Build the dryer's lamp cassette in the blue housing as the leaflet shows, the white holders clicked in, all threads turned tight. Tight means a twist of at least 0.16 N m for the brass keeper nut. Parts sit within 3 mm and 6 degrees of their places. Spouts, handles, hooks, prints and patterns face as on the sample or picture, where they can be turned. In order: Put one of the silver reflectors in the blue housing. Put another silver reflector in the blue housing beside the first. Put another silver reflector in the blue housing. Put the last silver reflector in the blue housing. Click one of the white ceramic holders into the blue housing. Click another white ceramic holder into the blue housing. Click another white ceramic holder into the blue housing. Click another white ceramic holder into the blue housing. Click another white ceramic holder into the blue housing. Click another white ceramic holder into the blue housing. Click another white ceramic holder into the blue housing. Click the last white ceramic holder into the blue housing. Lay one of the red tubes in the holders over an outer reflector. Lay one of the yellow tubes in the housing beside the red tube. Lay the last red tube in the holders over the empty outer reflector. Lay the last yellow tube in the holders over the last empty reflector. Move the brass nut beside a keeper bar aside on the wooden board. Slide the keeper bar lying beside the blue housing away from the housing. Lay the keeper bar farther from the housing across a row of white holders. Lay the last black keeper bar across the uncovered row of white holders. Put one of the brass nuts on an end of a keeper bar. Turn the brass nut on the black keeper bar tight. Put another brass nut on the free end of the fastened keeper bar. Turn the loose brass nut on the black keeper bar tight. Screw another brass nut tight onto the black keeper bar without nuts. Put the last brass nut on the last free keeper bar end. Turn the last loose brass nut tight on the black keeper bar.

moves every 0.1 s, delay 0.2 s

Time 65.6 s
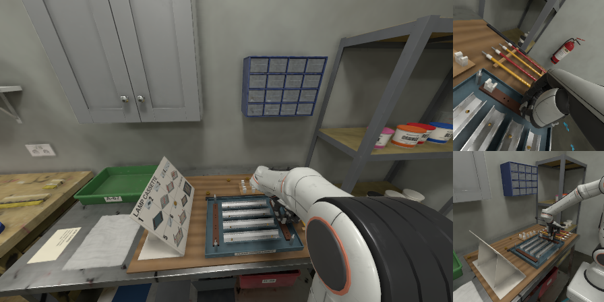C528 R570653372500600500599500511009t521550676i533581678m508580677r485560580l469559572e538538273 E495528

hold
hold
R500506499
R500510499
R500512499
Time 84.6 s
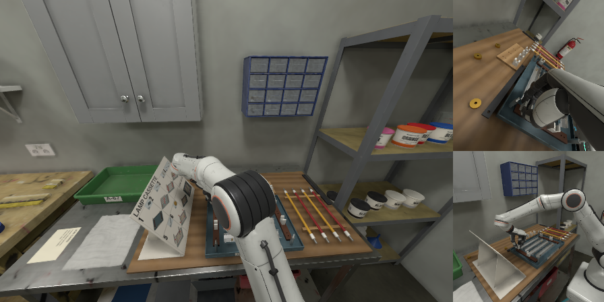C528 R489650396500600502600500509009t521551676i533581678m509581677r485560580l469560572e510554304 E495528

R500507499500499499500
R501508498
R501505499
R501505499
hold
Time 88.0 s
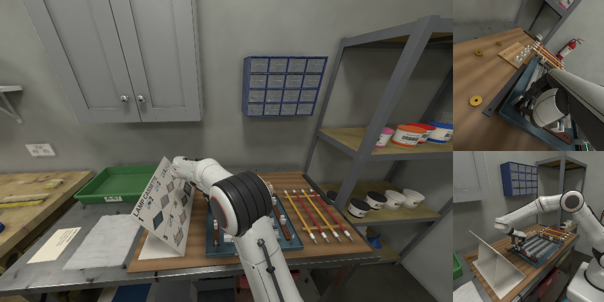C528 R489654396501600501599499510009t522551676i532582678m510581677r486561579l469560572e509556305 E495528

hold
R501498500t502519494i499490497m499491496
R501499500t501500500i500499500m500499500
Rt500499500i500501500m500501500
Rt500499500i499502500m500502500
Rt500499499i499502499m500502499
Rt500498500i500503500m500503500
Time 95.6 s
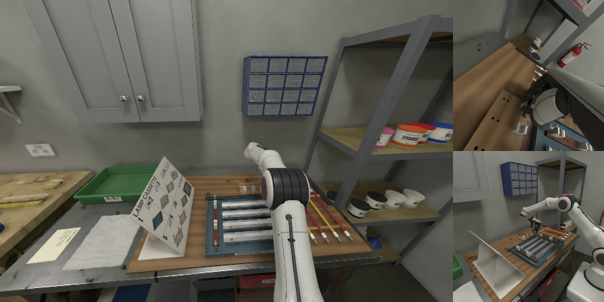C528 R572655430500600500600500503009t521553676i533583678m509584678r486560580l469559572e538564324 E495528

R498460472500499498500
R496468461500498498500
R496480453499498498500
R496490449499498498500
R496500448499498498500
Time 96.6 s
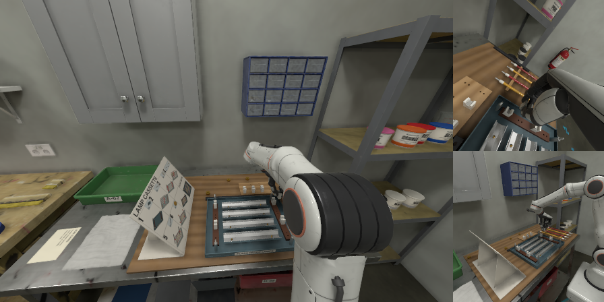C527 R569637393506600502600494508009t521553676i533583678m509584678r486560580l469559572e537541286 E495528

R500517497499500500500
hold
hold
R500499499
R500500499
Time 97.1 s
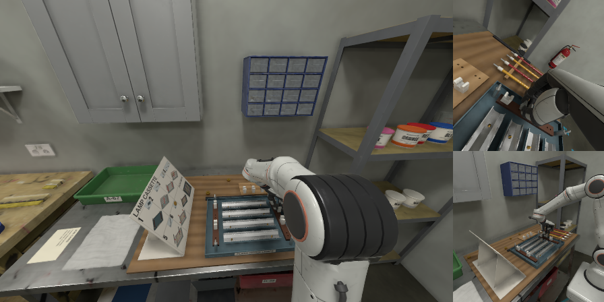C528 R569650386507600501599493509009t521553676i533583678m509584678r486560580l469559572e537541286 E495528

R500502499499500500500
R499504500
R499506500499501499500
R500506500
R501504499500500500500
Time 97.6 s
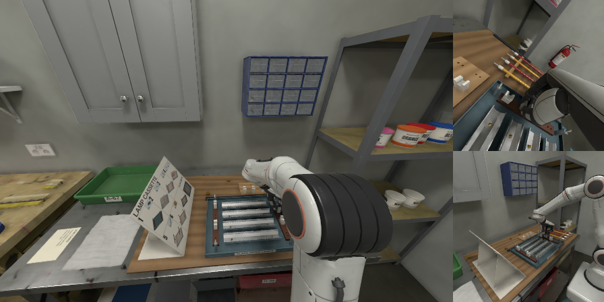C528 R568652386508600499599493509009t521553676i533583678m509584678r486560580l469559572e537542287 E495528

Rt505536484m498481490r500501499
R501502499
hold
hold
R501505498
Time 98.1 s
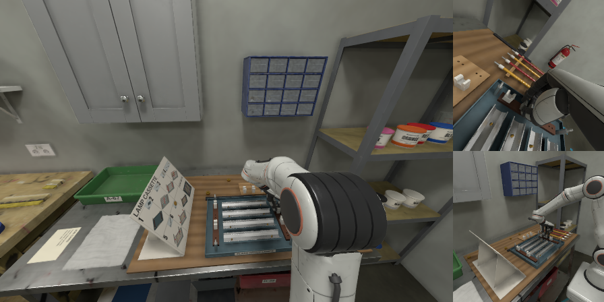C528 R568653387508600499599492508009t521553676i533583678m508583677r486561579l469559572e537542289 E495528

R501509498
R501512499
R501514498
R500511498t505538483i497480492m500482491
R500511499
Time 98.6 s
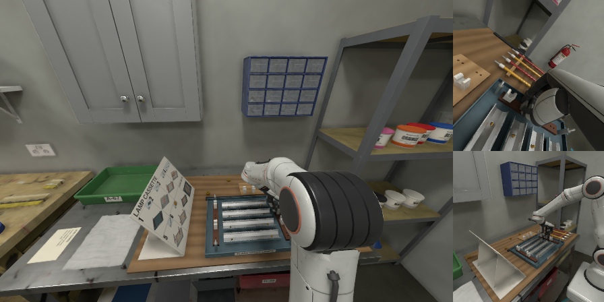C527 R568655387508600499599492508009t521553676i533583678m508583677r486561579l469559572e536543290 E495528

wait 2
R501508499
R501504499
R501501499
R501498499
hold
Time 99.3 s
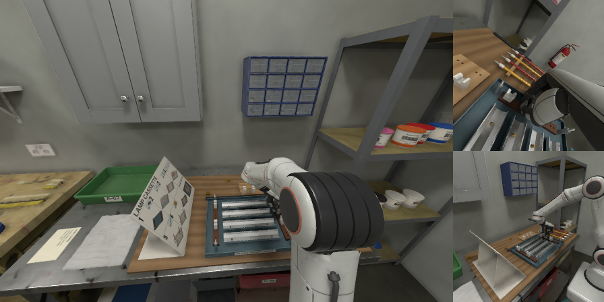C527 R568654387508600499599492508009t521553676i533584678m509584677r486561579l469559572e536542289 E495528

R500498500
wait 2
Rt502520493i499490497m499491496
R500499499t500501500i500499500m500499500
Rt500499500i500501500m500501500
Rt500499500i499501500m500501500
Rt500499499i499502499m500502499
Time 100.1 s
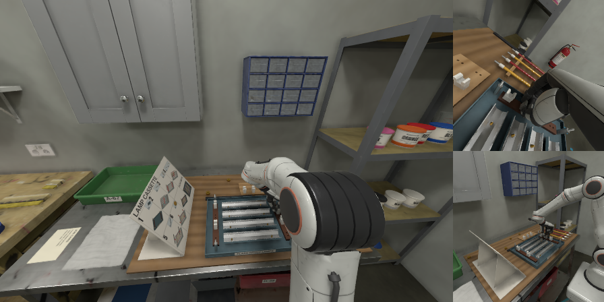C528 R568654386508600499599492508013t522551677i534585679m510585678r486561579l469559572e536542289 E495528

Rt500498499i500502499m500502499
R501500499t500493500i500506500m500506500r500500504l501498505
Ri501504500m500504500r500498505l500498504
Ri500502500m500501500r500497510l501497508
Ri500499500l500499505
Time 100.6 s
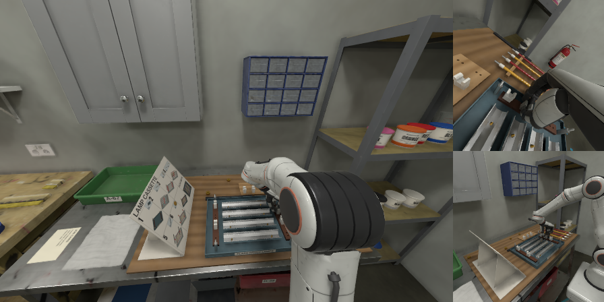C528 R568654386508600499599492508022t521546676i533590678m510590678r486560581l469558574e536542289 E495528

R500492500t500495500i500503500m499503500r500500505
R500478500r500500503l501500502
R498468510r500500503l501500502
R494466526500500502500l501500502
R491472540500500503500r500499502l500500503
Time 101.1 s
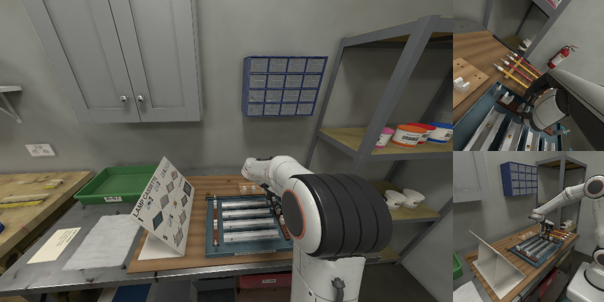C527 R568646388508600499599492508033t521539676i534593678m509593678r486558591l470556581e536542287 E495528

R490478548500501503500r500499502
R489485551
R489491552501500502500
R489502550502500503500l501499500
R491517546502500503500
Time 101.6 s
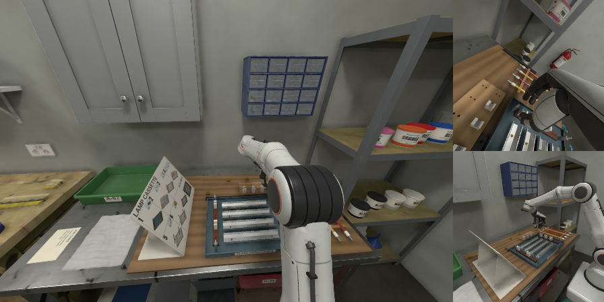C528 R563636411504600498600496507033t521539676i534594678m509594678r486557594l469556584e535548301 E495528

R493528533
R496533518502500502500
R499524506
R501511501
hold
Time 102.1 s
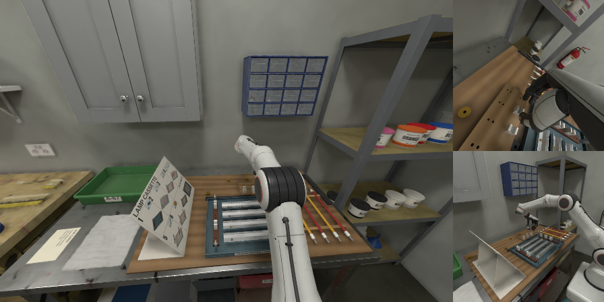C528 R558647429500600499600500506033t521539676i534594678m509594678r486557594l470555584e533561320 E495528

hold
R500508499t500502500i500498500m500498500
R499516498t500504500i500495500m500496500
R499519498m500496500
R500515499t500504500i500495500m500496500
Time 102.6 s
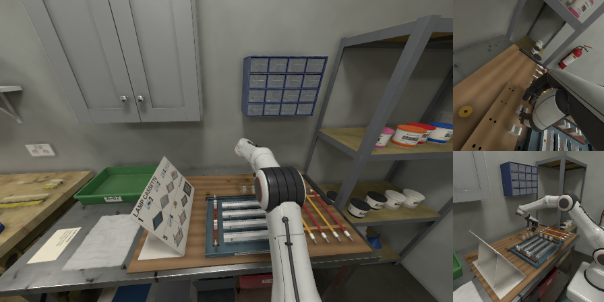C528 R558653429499600500600501507030t521541676i534592678m509592678r486557594l470555584e533562321 E495528

R501510499t500503500i500495500m500496500
Rt500503500i500495500m500496500
Rt500503500i500495500m500495500
Rt500503500i500495500m500495500
Rt500504500i500495500m500495500
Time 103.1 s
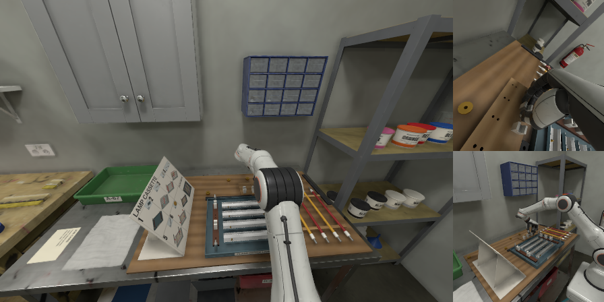C528 R558657429500600500600500507017t522546676i534584678m509585678r486557594l470555584e533563322 E495528

Ri500494500m500495500
Rt500506499i499496499m500498499r500500499
Rt502521493i498490496m500491495r500501496l500501497
Rt503535486i496484493m499485492r500500496l501500496
Rt504538484i496482492m499483491r500500496l501501496
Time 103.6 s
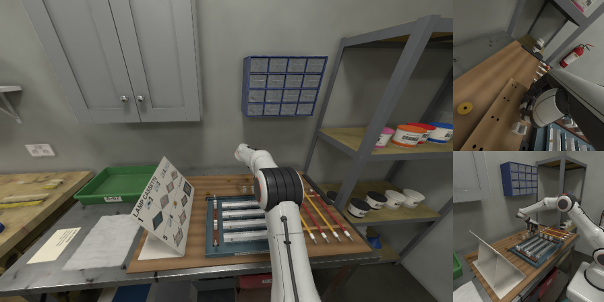C528 R558657429500600500600500507012t522547677i534580679m509582678r486557594l470555584e533563322 E495528

R500497499t504538484i496480491m499482491r500500496l501501496
R500488499r499500496
R498478497i496480492r499500496l500501497
R490471487500501500500r500501496l500501497
R480469475
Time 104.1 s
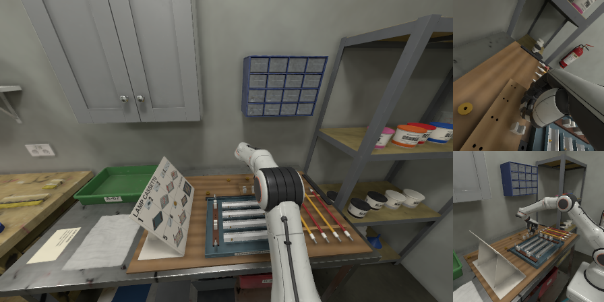C528 R558654429500600500600500507009t522550676i534580678m510581677r486557587l470557578e533563322 E495528

R473475466r500501496l500501497
R469483462
R467490459
R466494459r499502498l500501498
R466497458499501501500
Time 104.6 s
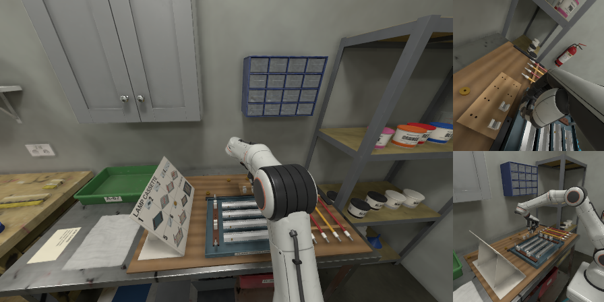C528 R545641414500600501600500506009t522550676i533580678m510581677r486558582l469558574e530552309 E495528

R466498458
R467498459r500502499
R466499458
R466499458
R465498458499501501500
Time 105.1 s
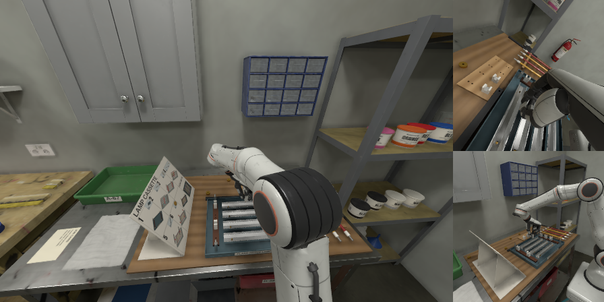C528 R526640392500600502600500505009t522550676i533580678m510581677r486560580l469559572e527544293 E495528

R466499458
R467500459
R467502460
R466504459
R467511460
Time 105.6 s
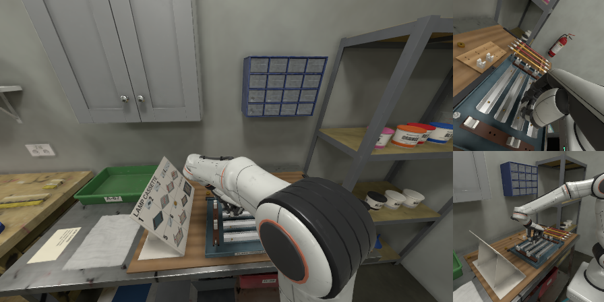C528 R507639370500600502600500504009t522550676i533580678m510581677r486561579l469559572e527541280 E495528

R471517464499501501500
R479522474
R488523484
R496516493
hold
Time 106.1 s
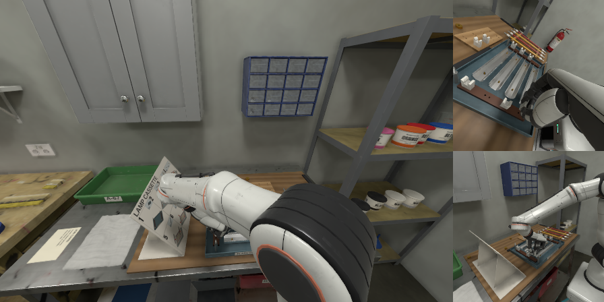C527 R492649351500600502600500503009t522550676i533580678m510581677r486561579l469559572e524540276 E495528

Rt505537485
R501499500499500501500
hold
hold
R502502500500499500500
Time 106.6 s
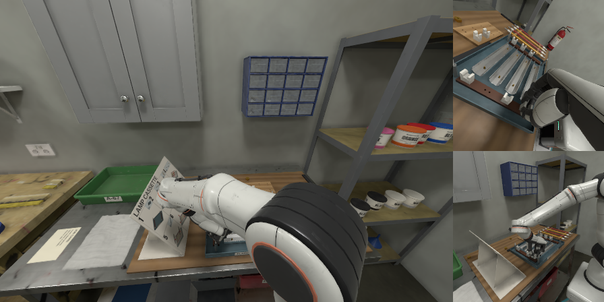C527 R492650351499600501600501503009t522550676i533580678m510581677r486561579l469559572e523540277 E495528

R503504500499498500500
R502506500
R501506500
R501504499
hold
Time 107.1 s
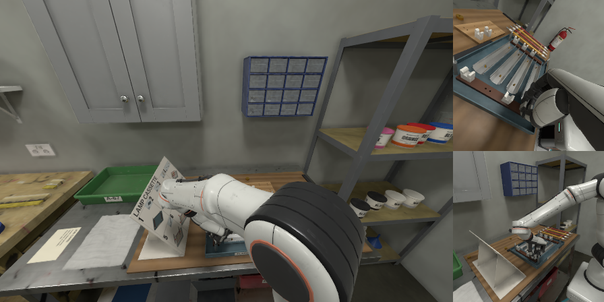C527 R492652351499600500600501505009t522550676i533580678m510581677r486561579l469559572e523541277 E495528

hold
R501506499
R501510499
R500512499500500500500
R500512499
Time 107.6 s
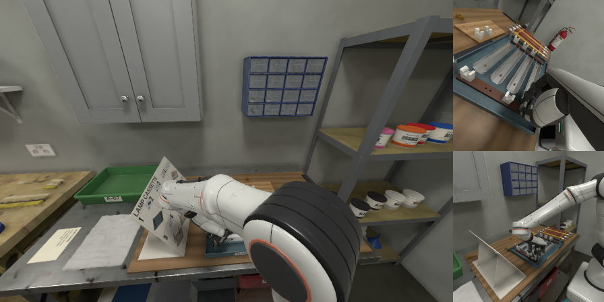C527 R492654351499600500600501505009t522550676i533580678m510581677r486561579l469559572e523541278 E495528

R501512499
hold
hold
R501508500
R501505500
R501501499
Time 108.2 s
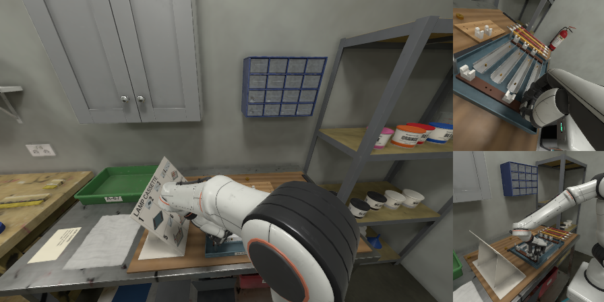C527 R492654352499600501600501505009t522550676i533580678m510581677r486561579l469559572e522541278 E495528

R501499499
R501498500
hold
hold
R501499499t502519493i498490496m499491496
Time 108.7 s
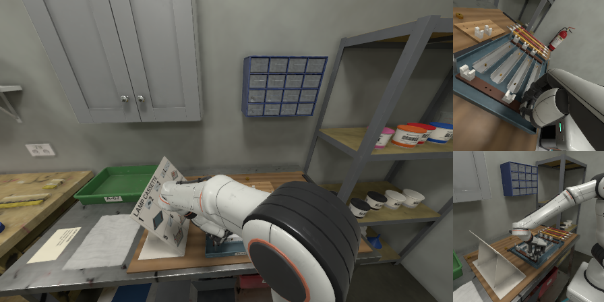C527 R492654351499600500600501505010t522550676i533580678m510581677r486561579l469559572e523541278 E495528

R501500499t500499500i500499500m500499500
Ri500501500m500501500
Rt500499500i500502500m500502500
Rt500499500i500502500m500502500
Rt500498500i500503500m500503500
Rt500494500i500508500m500506500r500500504l501498504
Rt499495500i500506500m499505500r500498505l500498505
R501499500t499498500m499504500r500497510l501497508
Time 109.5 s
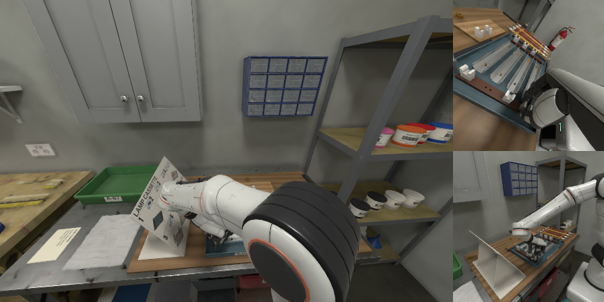C527 R492654351499600500600501505016t522546676i534583678m510584678r486561579l469559572e523541278 E495528

Rl501498506
Rr500500505l500500504
R502500500r500500503l500500502
Rr500500503l501500503
Rl501500502
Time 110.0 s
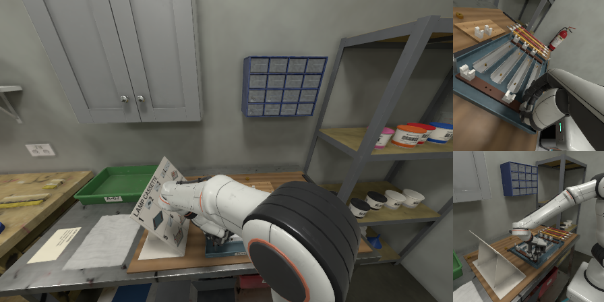C527 R492654351499600500600501505025t521543676i534589678m509590678r486558590l469556581e523541278 E495528

Rr500499502l501500502
hold
R501492500t500496500i500504499m500504500
R501480500
R507473509t500497500i500504500
